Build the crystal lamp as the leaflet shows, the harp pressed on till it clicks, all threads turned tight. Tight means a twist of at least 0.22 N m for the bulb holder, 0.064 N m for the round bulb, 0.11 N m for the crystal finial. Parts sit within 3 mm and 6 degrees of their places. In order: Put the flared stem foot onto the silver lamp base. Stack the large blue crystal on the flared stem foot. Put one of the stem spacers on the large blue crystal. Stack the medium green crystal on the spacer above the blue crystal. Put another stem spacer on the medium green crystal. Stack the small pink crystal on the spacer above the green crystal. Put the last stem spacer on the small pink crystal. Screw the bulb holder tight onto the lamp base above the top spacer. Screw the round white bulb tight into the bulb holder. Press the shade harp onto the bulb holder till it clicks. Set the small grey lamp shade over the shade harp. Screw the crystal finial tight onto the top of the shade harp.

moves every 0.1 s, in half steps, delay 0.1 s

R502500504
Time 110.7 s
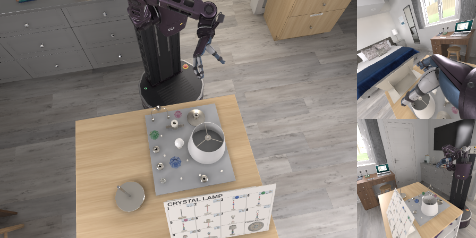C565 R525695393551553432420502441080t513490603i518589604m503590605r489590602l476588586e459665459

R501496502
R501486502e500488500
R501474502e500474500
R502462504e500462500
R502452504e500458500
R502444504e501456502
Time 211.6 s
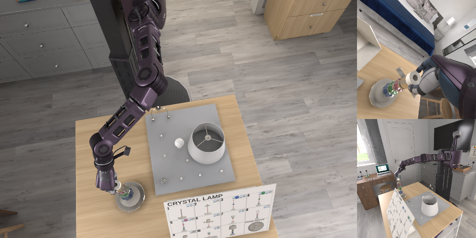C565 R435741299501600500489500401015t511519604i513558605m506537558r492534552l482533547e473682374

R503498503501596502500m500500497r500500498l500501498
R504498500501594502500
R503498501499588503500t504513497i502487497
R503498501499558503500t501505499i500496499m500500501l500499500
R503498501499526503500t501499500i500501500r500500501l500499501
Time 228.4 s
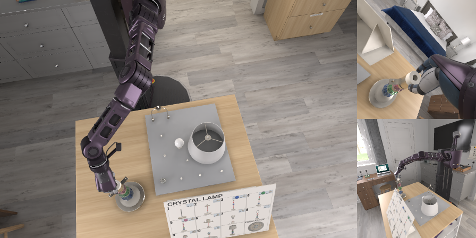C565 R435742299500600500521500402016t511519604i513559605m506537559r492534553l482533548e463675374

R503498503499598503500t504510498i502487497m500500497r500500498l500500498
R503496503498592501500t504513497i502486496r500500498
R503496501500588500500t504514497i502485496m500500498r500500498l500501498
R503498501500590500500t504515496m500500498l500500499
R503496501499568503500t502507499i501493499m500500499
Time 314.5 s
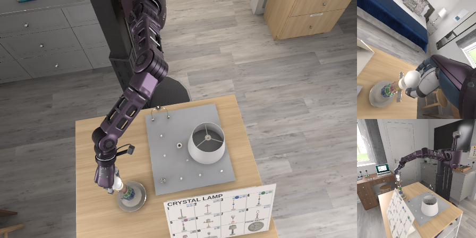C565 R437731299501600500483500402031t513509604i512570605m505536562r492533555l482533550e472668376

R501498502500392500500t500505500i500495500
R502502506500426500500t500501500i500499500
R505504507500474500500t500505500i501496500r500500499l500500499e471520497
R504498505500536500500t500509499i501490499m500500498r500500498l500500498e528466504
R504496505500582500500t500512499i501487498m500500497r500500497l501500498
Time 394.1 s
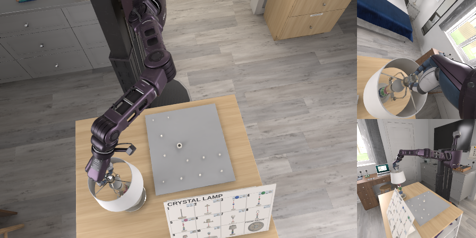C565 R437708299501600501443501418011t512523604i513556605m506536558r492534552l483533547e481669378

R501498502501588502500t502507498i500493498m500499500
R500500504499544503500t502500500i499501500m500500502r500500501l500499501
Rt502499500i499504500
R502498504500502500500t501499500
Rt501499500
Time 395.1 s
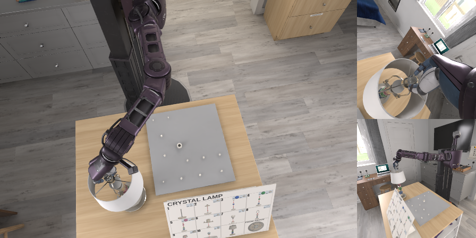C565 R437708299500600500414501450016t511519604i513559605m506536559r492534552l482532547e478677375

R500498504500388500500t501500500
R497498503500386500500t501499500i500501500m500500501r500500501l500500501e443436508
R499500503498384501500t501500500i500502500m500500504r500500503l500500503
R499500503498388501500t501505500
R499498503498392501500t500505500
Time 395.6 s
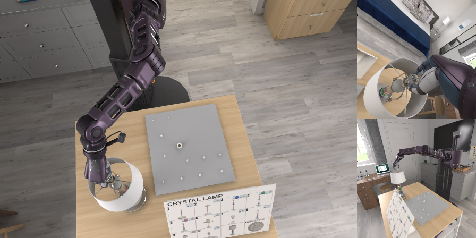C565 R437708299501600501494501400016t513519604i513560605m506536560r492533553l482532548e472662378

R502500504500414500500t500502500i500501500
R504504505500454500500t500505499i501495500m500500499
R504502505500504500500t500511497i501488498m500500497r500500498l500500498
R504498505500556500500t501516495i502483496l501500498e562474509
R506498504501592502500t501513496i501488497m500500497r500500497
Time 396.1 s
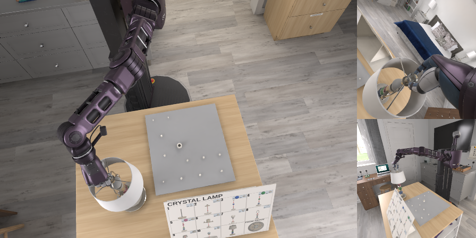C565 R437708299501600500542500409011t513523604i513558605m506536561r492534554l482532549e457665376

R506498504501606502500t503516495i502486496m500500497l501500498
R505498502501612502500t505517495i502485496r500500498
R505498502501614502500m500500497r500500498l500500498
R504498500499614503500r500500498l500500498
R504498500498614501500m500500497r500500498
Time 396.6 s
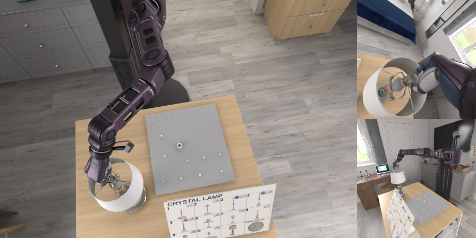C565 R437708300501600501449501414010t511524604i514556605m506536556r492533551l483533546e480667378

R502498499498602501500t504511497i501491497m500500499
R500498500501564502500t501503499i500498499m500500501r500500501l500500501
R501498502501524502500t500499500i500502500
R502498504t500497500i500504500
Rt502498500
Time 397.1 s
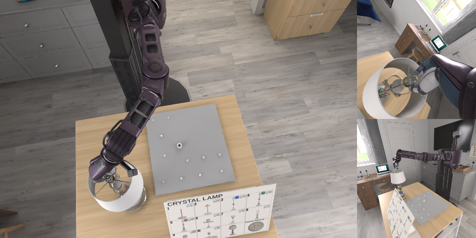C565 R437708299500600501410501456013t509521604i513558605m506536556r492533551l482533546e476678375

hold
Ri500499500
Ri500499500
Rt501501500
R502498504500468500500e523486510
R502500504500422500500
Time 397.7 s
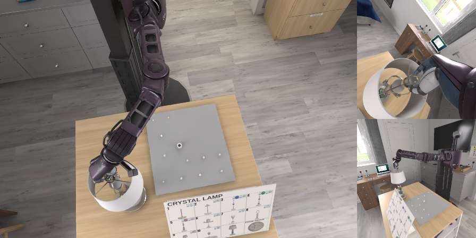C565 R437708299500600501410500455016t511519604i513559605m506536556r492533551l482533546e476678375

R502500506500396500500
R500498504498388501500t500499500e479432513
R497498503498386501500t501499500i500501500m500500503r500500502l500500501
R497500503500384500500t501501500i499500500m500500506r499500504l500500504
R499500503500386500500t501504500i499497500
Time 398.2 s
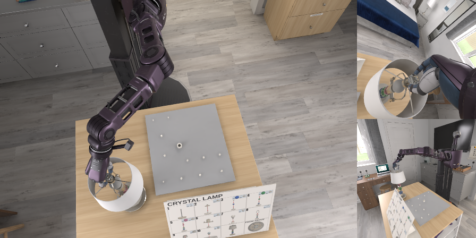C565 R438708299501600501475501403016t511519604i513559605m506536557r492533552l482533547e477663379

R500498500498390501500
R502502504498418501500t501504500
R505504507500460500500t500499500i500497500
R504500505500516500500t500501500i500499500
R504498505501564502500t500506499i501494499m500500499r500501499l500500499
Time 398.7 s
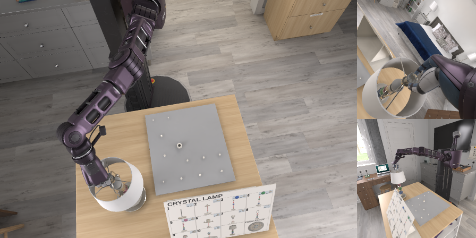C565 R437708299500600500550500413013t513521604i512558605m506536562r491533555l482533550e455666376

R507498506501594502500t501509498i501493498m500500497r500500497l501500498e595482511
R507498506501608502500t502510498i501492498e597502510
R503498503500614500500t504511497i502490497m500500497r500500498l501500498e586532504
R503498501500616500500t504512497i502488497m500500497r500500498l501500498
R504498500501614502500t504513496i502487496r500500498
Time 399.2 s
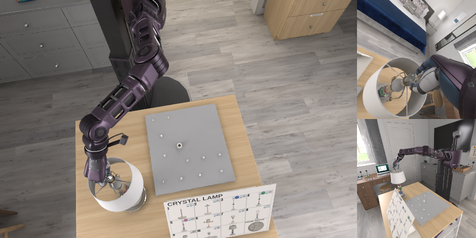C565 R437708299501600501474501403011t511522604i513556605m506536559r491533553l482533548e477664378

R504498500501612502500t504515496i502486496m500500497r500500498l500500498
R503498501499596503500t502509498i501492498m500500499r500500499l500500499
R501498502499554503500t500501500i500499500m500500501r500500501l500500501
Rt500498500i500502500
Rt501498500i500503500
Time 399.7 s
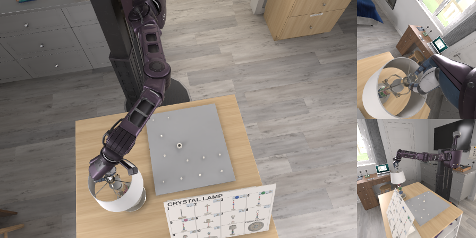C565 R437708299500600500411500455012t510521604i513556605m506536556r492533551l482533546e477678375

Rt502499500m500500501
hold
hold
R502498504500454500500
R502498504500408500500e541458520
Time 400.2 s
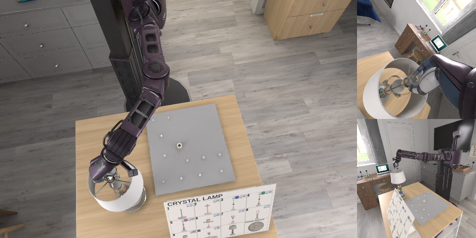C565 R437708299500600501410500456016t511519604i513559605m506536558r492533552l482533547e477677375

R502498506498388501500
R500500504498386501500
R497500503500386500500t500499500
R497500503500386500500t501505500i500497500m499500504r500500503l500500503e407466495
R499498503498388501500
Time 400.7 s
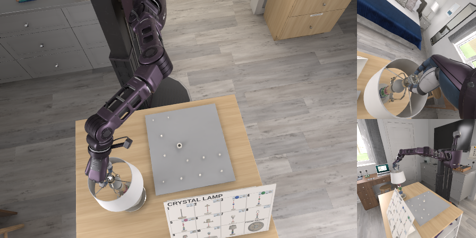C565 R438708299501600501481501402016t511519604i513559605m506536558r492533552l482533547e476664378

R501498502498396501500i500499500
R503502503498430501500i500499500
R504504505500474500500t501509498i501492499m500501499r500501499l500500499
R504498505500532500500t501516495i502485496m500500497r500500497l501500498
R504498505500576500500t502517494i503484495e582472510
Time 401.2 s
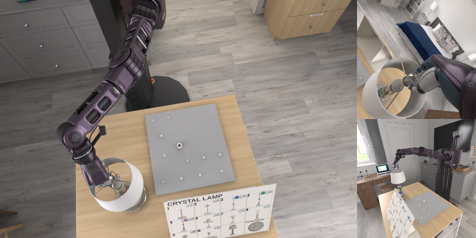C565 R437708299500600500549500413013t513521605i513558605m505536562r492533555l482533550e456666376

R506500504501600502500t502518494i503483494m500500497r500500498l501500498
R503498503501608502500m500500497r500500498l501500498
R503498503501612502500r500500498
R503498503501614502500t505518495i501484495m500500497r500500498l500500498
R503498501500616500500
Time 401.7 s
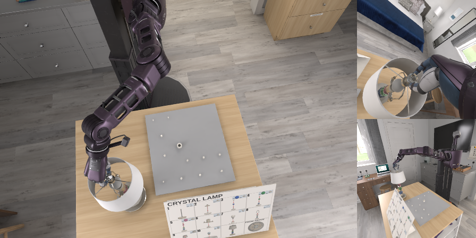C565 R437708299500600501468501405010t511523604i515556605m505536557r492533551l483533547e478666378

R502498499500612500500t505516496i501485496m500500498r500500498
R501498502499582503500t502508498i500493498m501500500r500500499
R499500503499540503500t500500499i501501500m500500502r500500501l500500501
Rt500498500i501503500m500500502
Rt501498500i501504500
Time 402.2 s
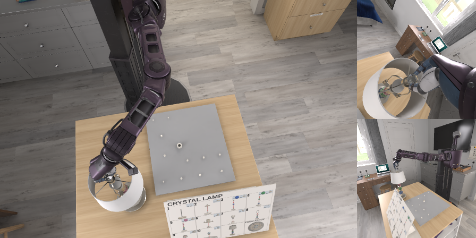C565 R437708299500600500411500455012t509521604i513556605m506536555r492533550l482533546e477678375

hold
Ri501500500
Ri500499500
R502498504500468500500e517484504
R502498504500424500500
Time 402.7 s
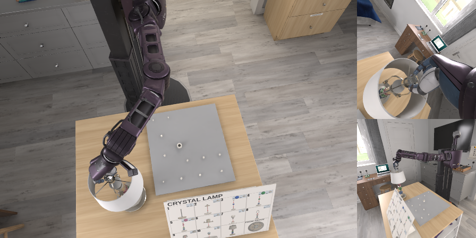C565 R437708299500600500412500453016t510519604i515558605m505536556r492533551l482533547e477678375

R502498506500396500500
R500498506501388502500
R499500503499386503500e444440505
R498500501498386501500t502502500i498503500m500500504r500500504l500500503
R499498503500388500500t502505500m500500506
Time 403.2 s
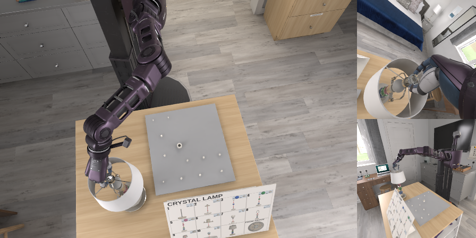C565 R437708299500600501485501401016t510519604i514558605m505536556r492533551l482533547e477664379

R499498503500390500500l500500503
R502502504498418501500i500497500
R504504505500460500500t501508498i501490499m500500499r500501499l500501499
R506498504500518500500t502514496i502484497m500500497r500500497l501500498e516490502
R506498504500568500500t502516495i502485496l501500498
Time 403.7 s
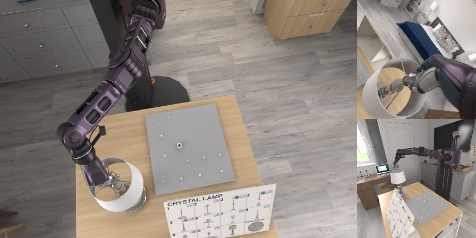C565 R437708299500600500548500412011t513523604i513557605m505536561r492534554l482533549e455666376

R507498506501598502500t502518494i502484495m500500497r500500498l501500498
R504498505501610502500m500500497r500500498l501500498
R503498503501614502500r500500498e585532502
R503498501501614502500m500500497r500500498l500500498
R503498501498614501500r500500498l500500498
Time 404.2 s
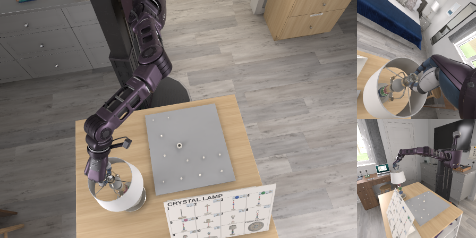C565 R437708300500600501462501407010t511524604i513556605m505536557r492533551l483533546e477665378

R503498501498614501500
R501498502499590503500t503509498i501492498
R499498503501548502500t501500500i501500500m500500501r500500501l500500501
R499498503501516502500t501498500i500502500
R501498502t501497500i500504500
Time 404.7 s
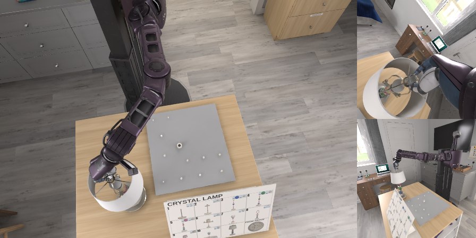C565 R437708299501600500411501455012t510522604i514557605m505536555r492533550l482533545e478677375

hold
Ri500501500
hold
R502498504499476498500
R502498504499432498500e534470514
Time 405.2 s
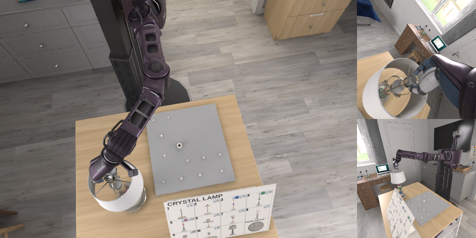C565 R437708299500600501411500454016t511519604i513559605m505536556r492533550l482533546e477677375

R502498504500400500500
R500498506498390501500
R498500505498388501500t501499500m500500502r500500501l500500501
R497500503499386503500e422452499
R498500501499386503500t502505500i499497500m500500506r499500505l500500504
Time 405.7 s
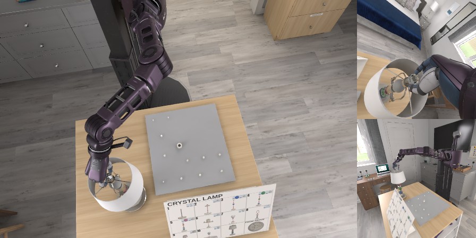C565 R437708299501600501480501402016t511519604i513559605m505536557r492533551l482533546e478665379

R500498500498386501500t501505500
R502500504500410500500i499497500
R504504505500454500500t500499500
R504502505500512500500t500505499i501494499r500501500
R504498505500566500500t501512497i502488497m500500498r500500498l500500498e567472510
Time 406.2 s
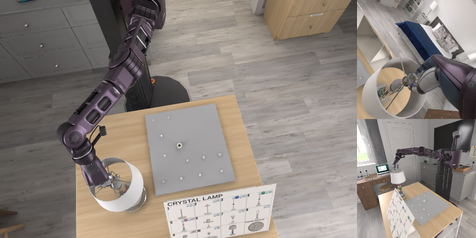C565 R437709299500600500548500412014t512521604i512558605m505536562r491533555l482533550e456665376

R505496507501600502500m500500497l501500498
R507498506501610502500t503513497i502489497r500500497
R506498504501612502500t504513496i502487496m500500497l501501498
R505498502500614500500t505515495i502485495m500500497r500500498
R505498502498614501500r500500498l500500498
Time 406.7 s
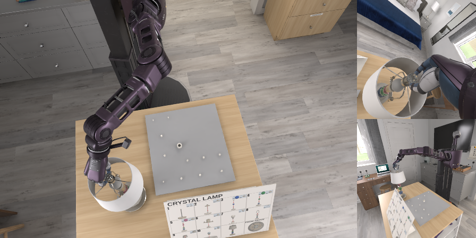C565 R437709300500600501462501407010t510523604i513556605m505536558r491534552l482534547e477664378

R504498500498612501500m500500497r500500498l500500498
R503496501499590503500t502508498i501493498m500500499r500500499l500500499
R501498502501548502500t500500501i501500500m500500501r500500501l500500501
R501498502501516502500t500498500i500502500
Rt501497500i500504500
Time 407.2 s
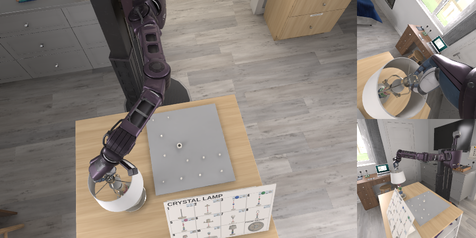C565 R437709299500600500411501455012t508521604i513556605m506536556r492533551l482534546e478677375

Rm500500501
hold
Rt501500500
R502498504499476498500e516486507
R502498504499432498500t501501500i500499500
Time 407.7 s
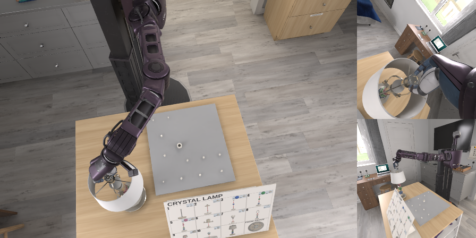C565 R437709299500600501411500454016t509519604i513560605m506536558r492533552l482534547e477678375

R502498506500398500500t501501500
R500498506498386501500t501500500
R500498504498384501500t501499500i500501500m500500502r500500502l500500501
R498500501498384501500t501499500m500500503e416454500
R498500501501388502500l500500501
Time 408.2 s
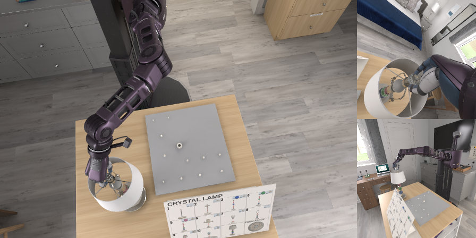C565 R438708299501600500483501402016t511519604i513560605m506536559r492533553l482533547e477664379

R499498503498392501500t501499500r500500501l500500501
R502500504498410501500i500501501m500500502r500500501l501499502
R504502505500448500500r500500501
Rt501509500i500492500r500500501
Rt501505500i500494499
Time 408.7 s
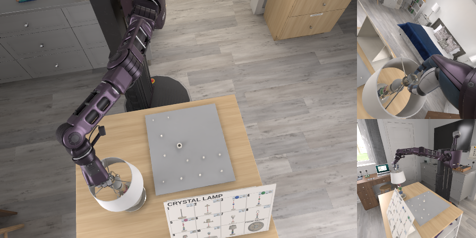C565 R437709299500600501552500415018t512518604i513561606m506536562r492533555l482533550e454666376

Rt501501501i500497500
Rt501507499i501491498
Rt503520494i504479493m500500498r500501498l500501498
Rt504531487i505470486m500500497r500500497l500500498
Ri505470486
R505498507500510500500t505530487i504469485m500500497r500500498l501500498
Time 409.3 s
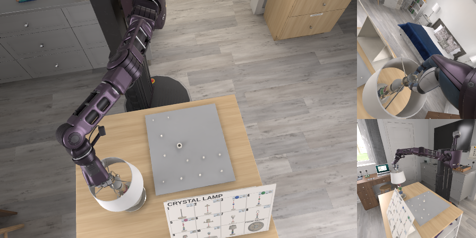C565 R437709299500600501552500415010t512523604i514556605m506536560r492534553l482533548e454666376

R504496505500538500500m500500497r500500498
R504498505500556500500r500500498l501501498
R507498506499554503500m500500497r500500498l500500498
R504498505501544502500
R503498503500540500500t508529487i505470486m500500497r500500498l500500498
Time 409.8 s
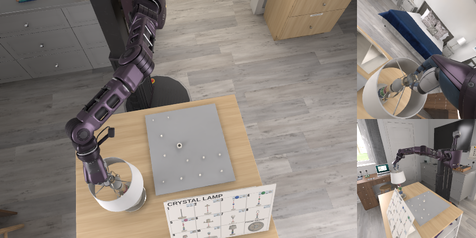C565 R437709299500600500523500403009t510524604i514555605m506536556r492533551l483533546e465662377

R503498503500538500500
R504498505500538500500
R505498502500538500500t507530487m500501499r500501499l500501499
R505498502500538500500
R505498502498540501500
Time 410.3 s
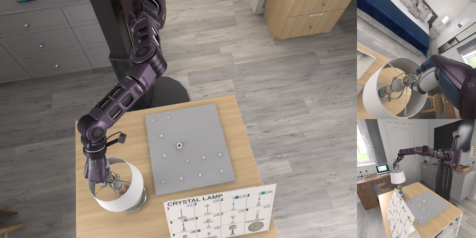C565 R437709299500600501488501401009t511524604i512555605m506536553r492533548l482534544e475663378

R505498502498540501500
R504498500500538500500m500501500r499501499l500501499
R504498500500538500500
R504498500501538502500
R504498500501538502500
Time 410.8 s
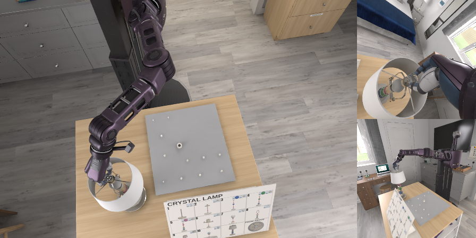C565 R437709299500600500455500411010t511524604i513555605m506538553r491535547l482535543e481668378

R504498500500538500500
R504498500500538500500
R502500499500540500500
R502500499500540500500
R503498501500538500500
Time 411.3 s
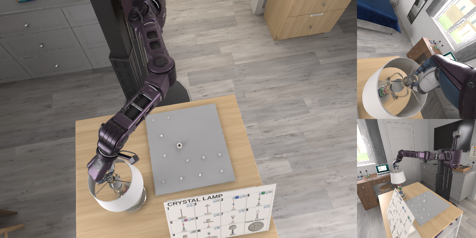C565 R437709299500600501427500431010t511523604i513555605m506538553r491535547l482535542e482675377

R502498499500538500500
R502500499500532500500t508530486i506471486r500501500
R503500501500518500500
hold
hold
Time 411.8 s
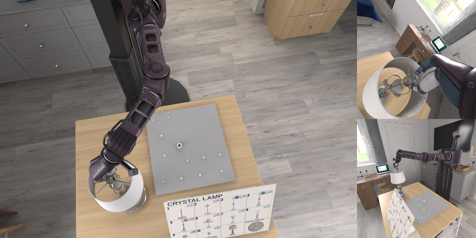C565 R437709299500600501411500454010t511523604i513555605m506538553r491535547l482535542e477678375

R501500502
hold
R503500501
hold
Rt508529488i506472488
Rt504515496i502486496
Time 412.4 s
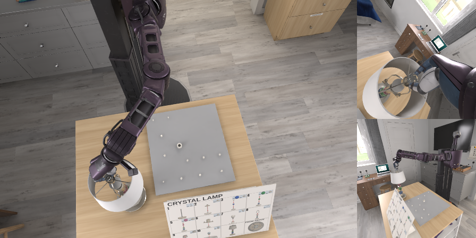C565 R437709300500600501411500455010t511523604i513555605m506538553r491536547l482535542e477678375

R502498499t500499500i500501500
Rt500498500i500502500
R502500499t500496500i500504500
Rt501492500i500509500m500499503r500500501l500499502
Rt502492500i500509500m500500505r500499503
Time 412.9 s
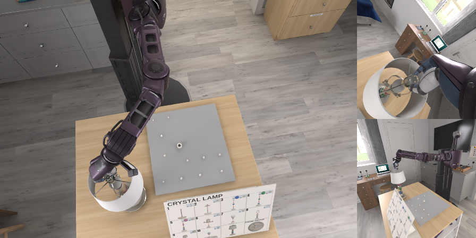C565 R437709299500600501411501455015t510520604i512558605m506538553r491536547l482535542e476678375

Rt502495500i500505500m500500505r500497504l501498505
R500496504500486500500t501502500i500497500m500500505r500499505l500499503
R502498504500444500500t501504500m500499504
R502498506499406498500m500499504r500500503l500500501
R500498506498390501500t500502500r500500502l500500501
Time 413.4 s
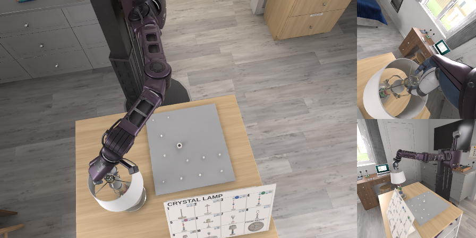C565 R437709299501600501420501440022t512515604i512563605m506537560r491534552l482533547e480677376

R498498505498386501500r500500502e464438508
R497500503498386501500l500500501
R497500503498388501500r500500501l501500501
R499498503499394503500l501500501
R501498502500404500500l501500501
